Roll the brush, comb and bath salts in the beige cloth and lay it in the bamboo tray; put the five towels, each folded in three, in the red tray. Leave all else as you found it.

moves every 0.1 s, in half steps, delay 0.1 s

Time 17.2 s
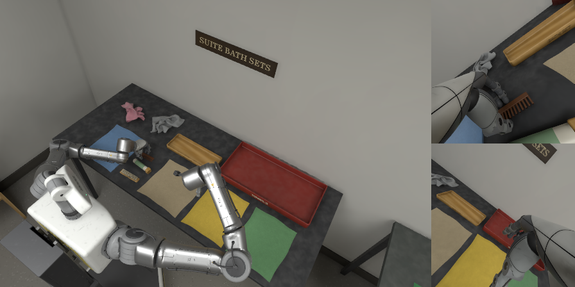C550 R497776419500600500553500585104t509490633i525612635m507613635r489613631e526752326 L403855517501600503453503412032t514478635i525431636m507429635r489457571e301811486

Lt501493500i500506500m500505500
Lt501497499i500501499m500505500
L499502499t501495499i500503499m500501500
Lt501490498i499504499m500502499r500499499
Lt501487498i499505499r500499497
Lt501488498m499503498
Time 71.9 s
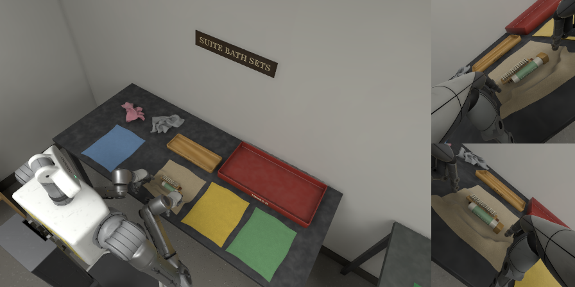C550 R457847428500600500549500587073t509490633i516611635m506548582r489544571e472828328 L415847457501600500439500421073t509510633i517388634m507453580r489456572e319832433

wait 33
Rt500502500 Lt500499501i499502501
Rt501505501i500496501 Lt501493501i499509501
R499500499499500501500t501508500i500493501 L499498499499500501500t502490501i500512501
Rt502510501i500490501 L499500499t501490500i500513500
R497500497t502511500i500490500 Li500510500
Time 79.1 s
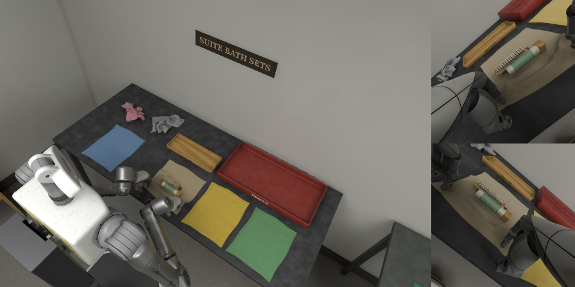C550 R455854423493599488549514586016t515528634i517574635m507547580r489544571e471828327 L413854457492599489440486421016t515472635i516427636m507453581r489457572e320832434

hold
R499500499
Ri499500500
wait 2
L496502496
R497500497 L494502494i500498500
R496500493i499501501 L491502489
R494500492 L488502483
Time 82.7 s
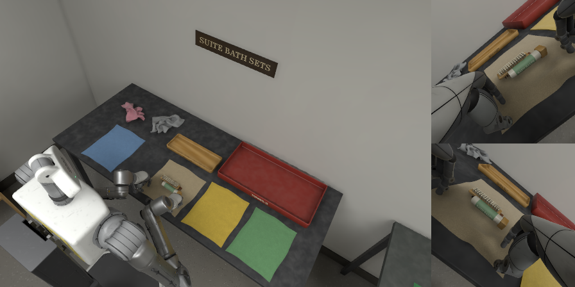C550 R457853428498600496549504587016t515528634i516573635m507547580r489544571e471828328 L414853457498600497439497421016t515472635i516427635m507453581r489457572e317832432

R500508500 L500510500
R499504499 L499506499
hold
Ri500501501 Li500499501
hold
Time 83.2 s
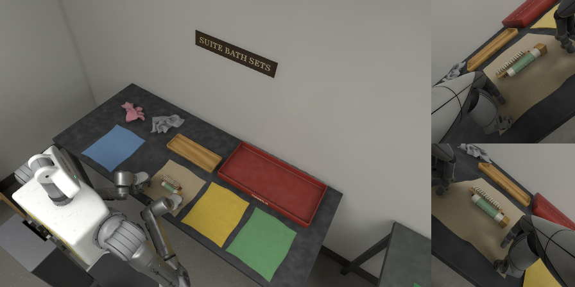C550 R457855428498600497549504587016t515528634i516573635m507547580r489544571e471828327 L414855458499600498439497421016t515472635i516427635m507453581r489457572e317832432

hold
R499504501t501502500i500499500 L500504500t501497499i500501500
R500504503t501506500i500496500 L501504501t501494500i500504500
R502504504i500495500 L503504503i500505500
R502504504t501505500 L503504503t501496500
R500504503t501504500i501496500 L501504501t501495500i501504500
R500502503t501504500i501496500 L501504501t501495500i501504500
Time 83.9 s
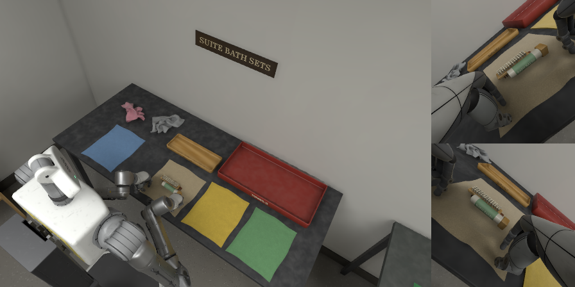C550 R458855429498600497549503587007t516534634i516567635m507547580r489544571e471828328 L415855458499600498439497421008t516466635i516432635m507453581r489457572e317832432

Rt501504500 L501504501
R500502503t501504500i500496500 L501504501t501495500i500503501
R500502503t501504500i500496500 L501504501t501495500i500503501
R500502503t501504500 L501504501t501495500i500504501
R501502501t501504500i501496500 L501504501t501495500i501505500
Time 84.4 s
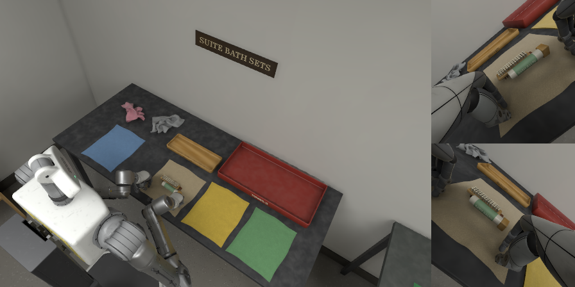C550 R458855430498600497549504587000t517540634i517562635m507547580r489544571e472828329 L416855459499600498439497421000t517460635i517438636m507453581r489457572e318832433

R501502501t501504500 L501504501t501495500i501506500
Rt500504500i500496500 Lt501495500i501506499
Rt501504500i500496500 L499504499t501494500i501505499
R499502499t501505500i500496500 L499504499i500502499
Rt501506500i501495499 Lt501491497i501509497m500500499r500499499
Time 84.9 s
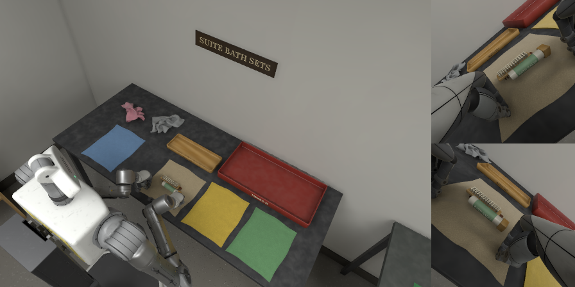C550 R459855431498600497549504587000t517544635i518557636m507547580r489544571e472828329 L416855460498600497439497421000t517455636i518443636m507453581r489457572e319832434

Ri501494498 Lt502485494i502515495m500500496r500500497
Rt501508497i501492497 Lt502481493i503518493r500500497
Rt501514494i502486495m500500497r500500497 Lt502480493m500500496r500500497
Rt502518493i503482494 Lt502480493m500500497r500500497
Rt502518494m500500496r500500497 Lt502480493m500500497r500500497
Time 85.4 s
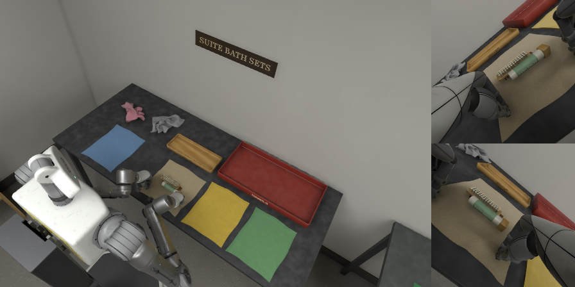C550 R459855431498600497549504587000t518545635i518556636m507547579r489544571e472828330 L416855460498600497439497421000t517455636i518445636m507453576r489457568e319832434

Rt502518494m500500497r500500497 Lt502480493m500500497r500500497
Rt502519493i503483493m500500497r500500497 Lt502480493m500500497r500499497
Rt502520493m500500497r500500497 Lt502481493m500500497r500499497
Rt502520493i502482493m500500497r500501497 Lt502481493m500500497r500499497
Rt502520493i498484493m500500497r500501497 Lt502481493m500500497
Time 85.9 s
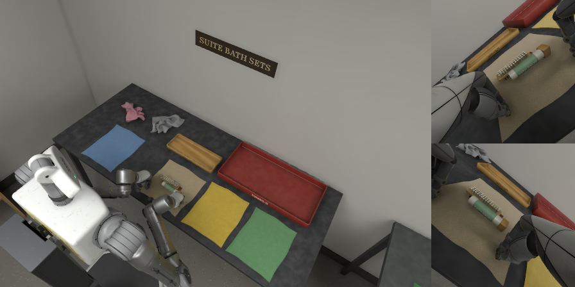C550 R459855431498600497549504587000t517545636i523554635m507547574r489544565e472828330 L416855460498600497439497421000t518455636i518444636m507453572r489456563e319832434

Rt502520493m500500497r500501497 Lt502481493m500499498r500499498
Rt503521493m500500497r500501497 Lt502481493m500499498
Rt503521493m500501497 Lt502481493m500499499r500498499
Rt503521493r500501499 Lt502481493
Rt503521493m500501499r500501499 Lt502481493
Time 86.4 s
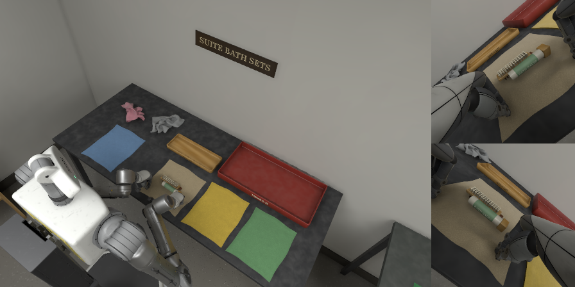C550 R459855431498600497549504587000t517545636i525552635m507547569r489545561e472828330 L416855460498600497439497421000t518455636i518444636m507452568r489454561e319832434

Rt503521493 Lt502481493
Rt503521493 Lt502481493
Rt503521493 Lt502481493
Rt503521493 Lt502481493
Rt503521493 Lt502481493
R499502499t502517494i495489495r500500501 L499502499t501484495i502514495
R499498499t499497499i494503500m500499504r500499504 L499500499t499504500i500495501m500501504r500502504
R499494499t496477500i495523502m500498508r500499507 L499496499t496522500i498472502m500502508r500501507
R499490499t495467499i497534500m500500507r500498509 L499490499t495534499i498464500m500501507r500502509
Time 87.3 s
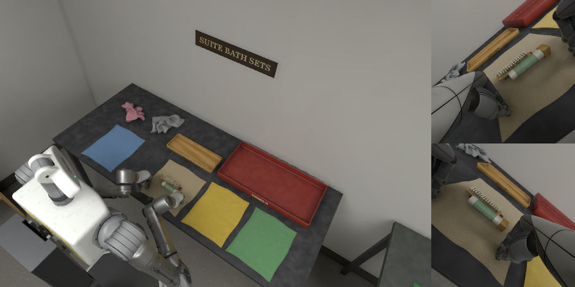C550 R459855431498600496549504587000t517543636i519556636m507547570r489546562e472828330 L416855460498600497439496421000t517456636i518443636m507452570r489455563e319832434

R499486499t495467498i497535500m500500507r500498507 L499486499t495535498i499466499m500500507r500502507
R499484499i498522498m500500505r500499505 L499484499t497521498i500474495m500500505
R499482499i499509499m500500504 L499482499i500491498m500500504
R499480499r500500501 L499482499i500499499
R499482499500494500500 L499482499500504500500
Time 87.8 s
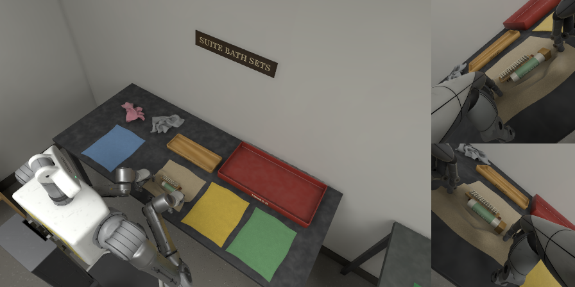C550 R459851431498600497549504587047t512508634i516594635m507547580r489544572e472828331 L416851460498600497439497421049t511493634i516402635m507453580r489457571e320832434

R497486497500484500500 L497486497500516500500t500499500i500502500
R497488497500474500500 L497488497500526500500t500499500
R494490497500466500500e548472488 L497490494500534500500e474480542
R494492494500462500500e553466487 L497492492500538500500e468476545
R493494493500460500500 L494494489500540500500
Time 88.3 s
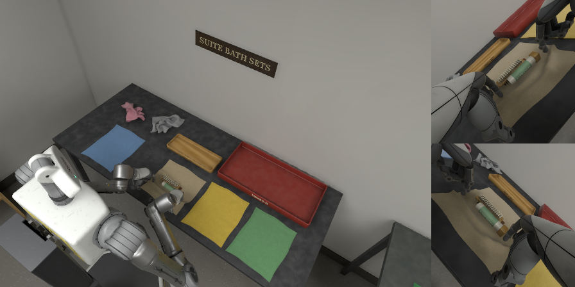C550 R458848430499600496530504595048t511507634i516595636m507547580r489544572e479825330 L416848459497600498424497435048t511493634i516405635m507453580r489457571e317829440

R493494493501460501500 L494494489499540499500
R491494492501460501500 L494494486499540499500
R491494492501460501500 L494494486499540499500
R490496493500462500500 L494496486499540499500
R491498495499462501500 L495496487499538499500
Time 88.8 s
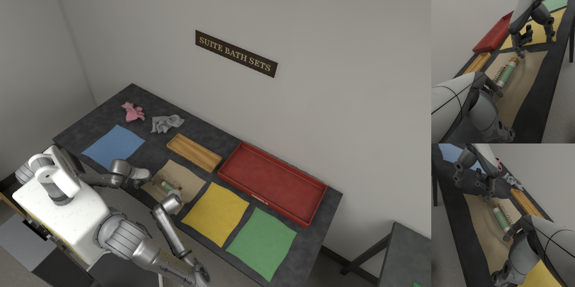C550 R456847429501600496491504600048t511507634i516595636m507547580r489544572e493814327 L415847456497600499405497469048t511493634i516405635m507453580r489457571e309821452

R491498495500460503500 L496498490500538500500
R491498495501462501500 L497498492500538500500
R491498495501464501500 L498500493499536499500
R493500496500466503500 L498502493499536499500
R493502496500466503500 L498502493499534499500
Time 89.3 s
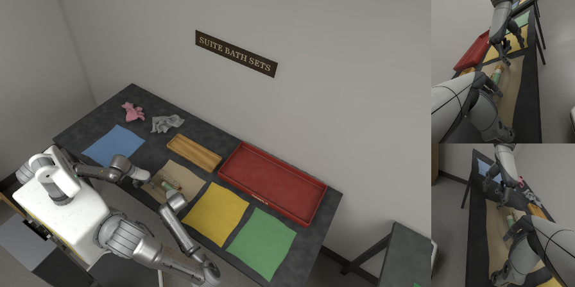C550 R454847428502600497461503592048t511507634i516595636m507547580r489544572e502806329 L415847454497600500400497499048t511493634i516405635m507453580r489457571e306815460

R491504497501466501500 L500504492499534499500
R491506497501466501500 L501504493499534499500
R493506499501466501500 L501506493499534499500
R493506499499468501500 L501506493499532499500
R493506499499472501500 L503506494499528499500
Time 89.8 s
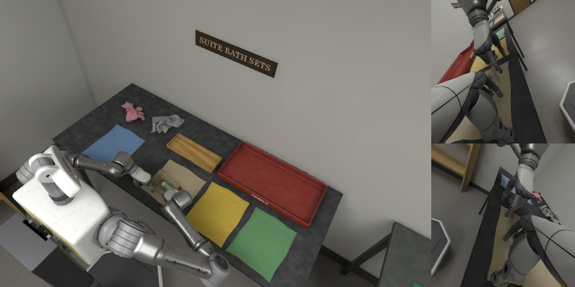C550 R452848428502600498435502576048t511507634i516595636m507547580r489544572e509798333 L415848453498600501405498530048t511493634i516405635m507453580r489457571e306807470

R493506499501476501500 L501506496499524499500
R493504499501478501500 L500506494500522500500
R493504499500482500500 L501504496500518500500
R494504500500486500500 L500504497500514500500
R496502499500488500500 L500502497499512499500
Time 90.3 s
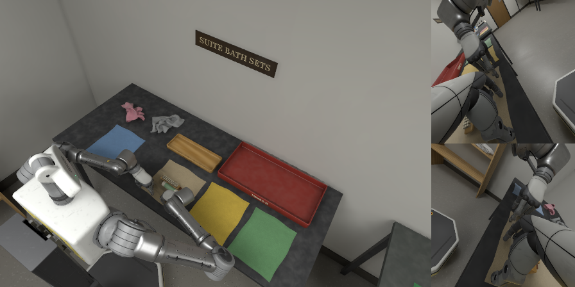C550 R451850427502600499421502561048t511507634i516595636m507547580r489544572e513793338 L416850452499600501413498549048t511493634i516405635m507453580r489457571e309802475

R496502499500490500500 L500502497499510499500
R496502499500492500500 L500502497500508500500
R496500499499494501500 L500500497500506500500
hold
hold
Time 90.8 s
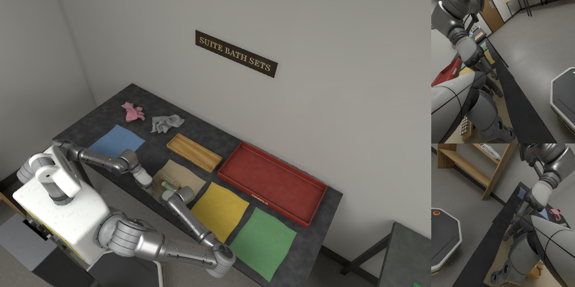C550 R450851428501600499416502555048t511507634i516595636m507547580r489544572e514791341 L416851451499600501417499555048t511493634i516405635m507453580r489457571e310800477

hold
R501500501 L500500503
R503500506501500501500 L503502506
R503502508 L507504510
R503506511501500501500 L510504512499500499500
R503508508 L507508510
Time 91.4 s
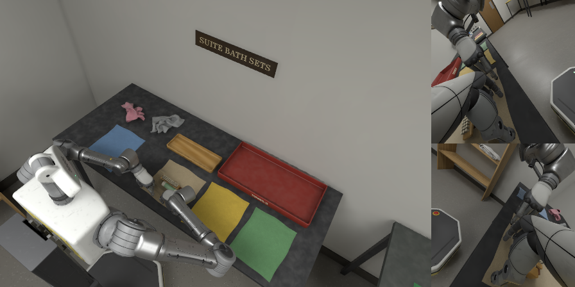C550 R451851429501600499417501555048t511507634i516595636m507547580r489544572e514791341 L417851453499600501417499555048t511493634i516405635m507453580r489457571e311800478

R502510504501500501500 L503510506
R500512500 L499512501
R499514499 L499514499
R499512499 L499514499
R500508500 L499508499
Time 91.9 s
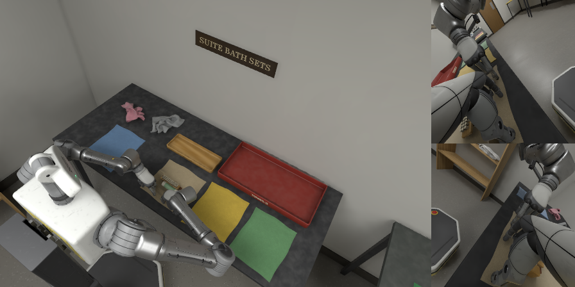C550 R452854430500600499416500555048t511507634i516595636m507547580r489544572e514792342 L418854454500600500417500555048t511493634i516405635m507453580r489457571e312801478

L497504500
R499504499 L497504500500500500500
hold
Rt500501500
Rt500502500i500499500 L499504499t500499500i500503500
R497504500t501505500i500495500 L501504499t501496500i500507500
R496504502t501509500i500492500 L503504497t501492500i500510500
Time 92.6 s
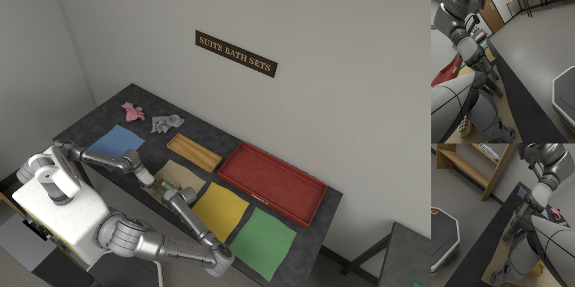C550 R452855430500600500416500555048t511507634i516594636m507547580r489544572e513793342 L418855454500600500417500555048t511493634i516405635m507453580r489457571e312801477

R496504502t502511500i500489500 L503504497t502489500i500512500
R496504502t502512501i500488500 L501504496t502489500i500513500
R494504500t502511500i500493500 L501504496t502490500i501500500
R494504500i500502500 L501506496500500500500t502491500
R494506500t501507500 L503506494t501493500
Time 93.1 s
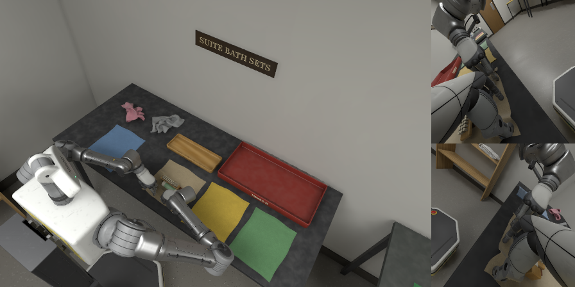C550 R450855431500600500416500555032t513519634i516587636m507547580r489544572e513793343 L420855454500600500417500555033t513482634i516413635m507453580r489457571e313801477

R493506502t501506500 L504506493t501493500
Rt500502499i501490499m500500499r500500499 L506506494t501492500
R494506503t500510498i502480498m500500496r500500497 L504506496t500495499i500510500m500500499r500500499
R494504503t501516496i503474496 L503506494t501487498i501518499m500500497r500500497
R494504500t501517497i502478496m500500497r500500497 L503506494t501481496i502524497m500500496
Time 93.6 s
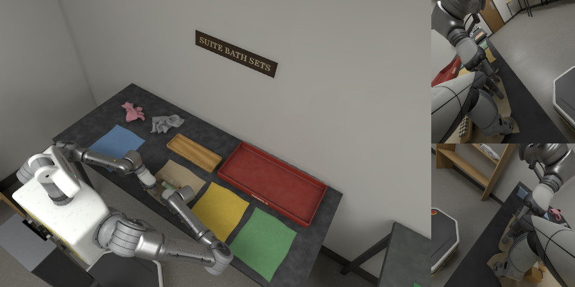C550 R449855432500600500416500555024t514525633i517582635m507547579r489544571e512794344 L421855453500600500417500555031t514479634i517412635m507453580r489457571e315802477

R496504499t500514497i501482496m500500497r500500497 L501506496t501482496i502522496r500500497
R497502497t500509498i502483496m500500497r500500497 L500506497t500487496i502522495m500500497r500500497
Rt499506499m500500497r500500497 Lt500490498i501514497m500500497r500500497
R497498500t499501501i500499501m500500497r500501497 L499500499t499494499m500500497r500500497
Rt498496502i499503502m500500497r500501497 Lt499499501i500502500m500500497r500499497
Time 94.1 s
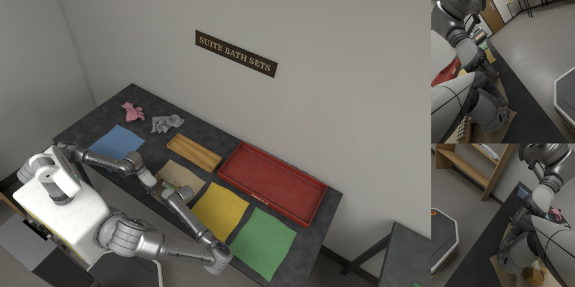C550 R448856432500600500416500555000t518544630i519559631m507547573r489544566e512795345 L422856452501600500417501555000t517459630i518437632m507453574r489457566e316803477

Rt498494502i498504502m500500497r500501497 Lt499501502i500500501m500500497r500499497
Rt498494502i498505502m500501498r500501498 Lt498503502i499498502m500500497
R499500499t499494502i499505502m500501500r500501500 Lt498505502i499497502m500499498r500499499
Ri499505502m500500502r500500502 Lt499504501
Rm500499504r500499503 Lm500499502r500499502
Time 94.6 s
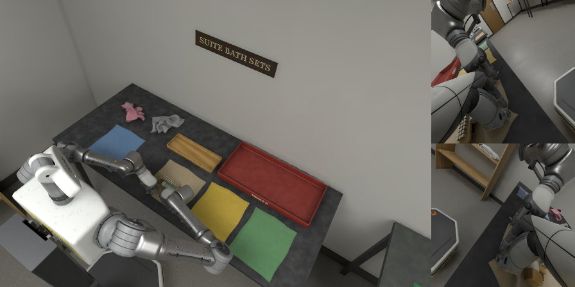C550 R448855433500600500416500555001t517538632i517563634m507548570r489546562e512795345 L422855452501600500417501555000t517461632i518437634m507453570r489455562e316803477

Rt499497501m500499504r500499503 Lt499502501i499496501m500500504r500500503
Rt499498501i499502501m500500504r500499503 Li499497501m500501505r500501504
Rt500504499i500496499 Lt500496499i500503499
Rt501512497i502489497m500501500r500501500 Lt501488497i502511497m499500500r499500500
Rt501518494i503483493m500500497r500501497 Lt501483494i502516494m500500497r500499498
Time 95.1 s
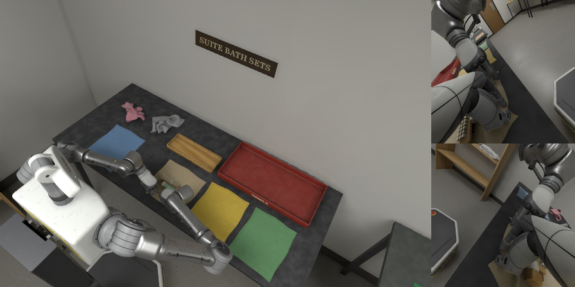C550 R448855433500600500416500555000t517539633i517562634m507547575r489544567e512795345 L422855452501600500417501555000t517461633i517437634m507453575r489456566e316803477

Rt501515495 Lt501485495i502514495r500499497
Rt500511496i502490496m500500497r500501497 Lt501486495i502514495m500500497r500499497
Rt500511496m500500497r500501497 Lt501486495m500499497r500499497
Rt500511496i502489496m500500497 Lt501485495
Rt500511496m500500497r500501498 Lt501485494i502514494m500499498r500499498
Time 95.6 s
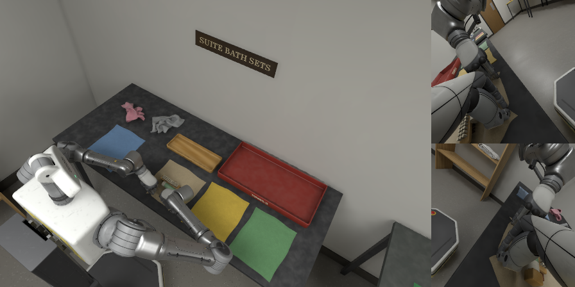C550 R448855433500600500416500555000t518546631i519557633m507548571r489546562e512795345 L422855452501600500417501555000t517458632i518440633m507452570r489454562e316803477

Rt500512496i501488495m500501498 Lt501484494m500499498
Rt501512496i502487495 Lt501484494
R500498500t500512495m500501499 L499502499t501484494
R500496500t501513495 L499500499t501484494
R500490500t501513495i502486494 L497494500t501484494
R500484500t501513495 L497488500t501485494
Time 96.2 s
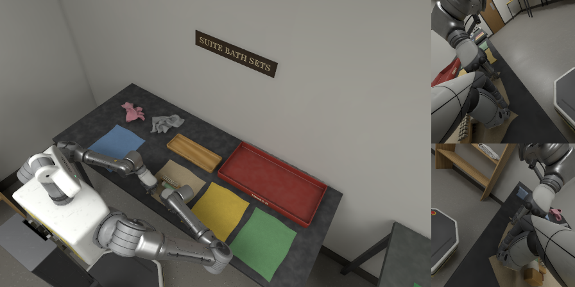C550 R448855433500600499416500555000t518546632i519557634m507549568r489547560e512795345 L422855452500600500417500555000t517457632i518440633m507451568r489453560e316802477

R500480500t501513495 L500484500t501485494i502513495
R500480500t501514494i501485493 L500480500t501485494
R500480500t501514494 L500480500t501485494
R499482501t499495503i497504502m500498513r500497511 L500480500t501484494i502514495
R499486501t499498503i498502502 L500484500t501484494
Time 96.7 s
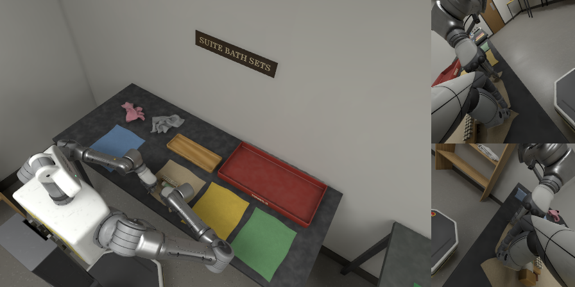C550 R449851433500600500416500555000t518546632i519557634m507549568r489547560e513793346 L422851452500600500417500555000t517457633i518441633m507451567r489453560e316801478

R499490499i499500502r500498509 L499490501t501484494
R499494499t500503500i500496500 Lt502483493i503514494
Rt501505498i501495498 L499498499t502483493
Rt501514495i502487495m500500497r500500498 Lt502483493i503515494
Rt501515495i502487495r500500497 Lt502483494
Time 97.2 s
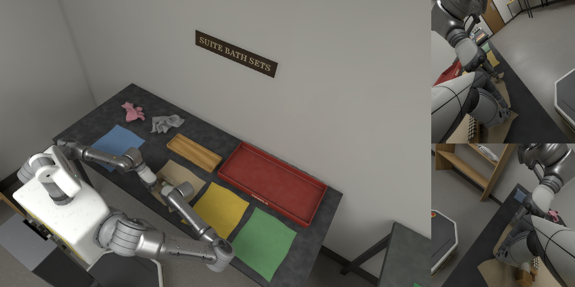C550 R449849433500600499416500555000t517544635i518558636m507547580r489544571e514792346 L422849453500600500417500555000t517457633i519441634m507451567r489453560e316800479

Rt501505499i501496499m500500496r500500497 L499498499t501483494
Rt501504499m500500497r500500497 Lt501483493
Ri501496499m500500497r500500497 Lt502482493i502516493
Rm500500497r500500497 Lt502482493
Rt501504498r500501498 Lt501482493
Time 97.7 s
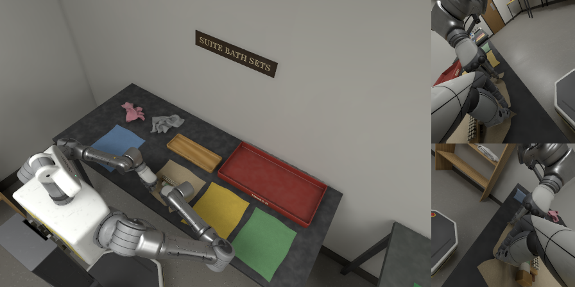C550 R449849433500600499416500555000t518545635i518558636m507547575r489544567e514792346 L422849453500600500417500555000t517457633i519441634m507451567r489453560e316800479

Lt501483493
Ri501496498 Lt502483493
Rt500502499i500498499r500500501 Lt502483493
Rt499491501i499509501m500500503r500499503 Lt502483493
Rt496478500i498520501m500500506r500499505 Lt502483493
R500498500t496475500i498524500m499500506r500499505 Lt502483493
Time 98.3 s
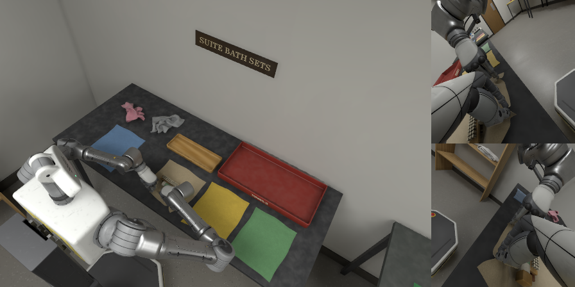C550 R449849433500600499416500555000t517541634i518562636m507547575r489544567e514792346 L422849453500600500417500555000t517456633i520441634m507451567r489453560e316800479

Rm500500502 Lt502483493
Rm500500502 Lt502483493
Rm500500501 Lt502483493
Lt502483493
Ri500499500 Lt502483493
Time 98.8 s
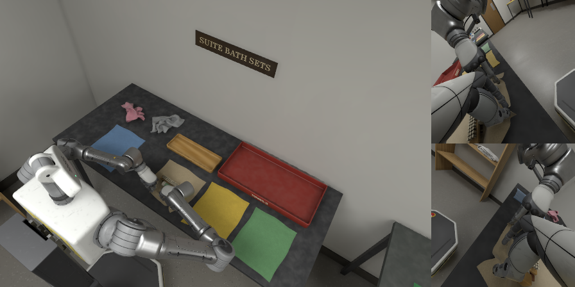C550 R449849433500600499416500555030t513519634i516583636m507547580r489543571e514792346 L422849453500600500417500555000t517456633i520441634m507451567r489453560e316800479

Rt500501500 Lt502483493
Lt502483493
R500498500 Lt502483493
R501498501 Lt502483493
R503498503 Lt502483493
R503498503 Lt502483493
R503498503 Lt502483493
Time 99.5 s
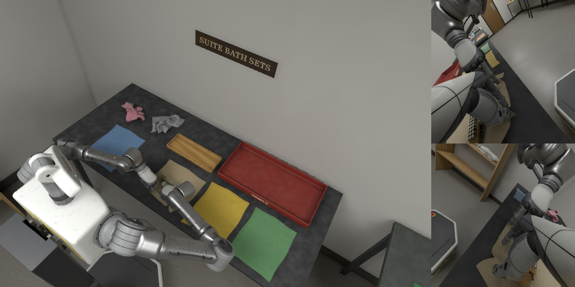C550 R449849434500600499416500555029t513520634i516582636m507547580r489543571e514791346 L422849453500600500417500555000t517456633i520441634m507451567r489453560e316800479

R503498500 Lt502483493
R503498500501500499500 Lt502483493
R501498501 Lt502483493
R501500501 Lt502483493
R501500501 Lt502483493
